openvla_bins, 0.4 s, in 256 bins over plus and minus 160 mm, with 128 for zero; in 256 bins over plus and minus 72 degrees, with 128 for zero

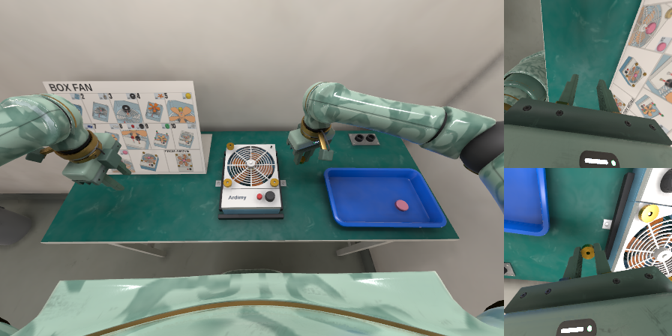R 154 -28 556, 0 53 85, -94 30 -19, 22. L -348 29 479, 0 53 85, 4 -85 53, 36. Base. Camera 563, 0 -53 -85

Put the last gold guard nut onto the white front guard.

78 90 142 127 88 62 1 128 128 128 128 128 128 83 128 128 128
